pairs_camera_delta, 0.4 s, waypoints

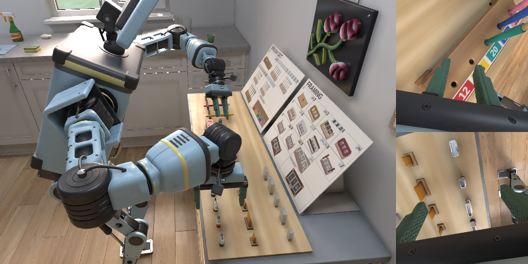R 60 193 795, 2 83 56, -100 6 -5, 110. L 101 -77 1213, 14 99 -10, -80 5 -60, 36. Base. Camera 1559, -2 -83 -55

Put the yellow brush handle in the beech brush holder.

R: position x=+0 y=+0 z=+0 | L: position x=+7 y=-26 z=+45 rotation rx=+15.5 ry=-24.7 rz=+5.7 | base forward=+0 left=+0 turn_left=+0.0
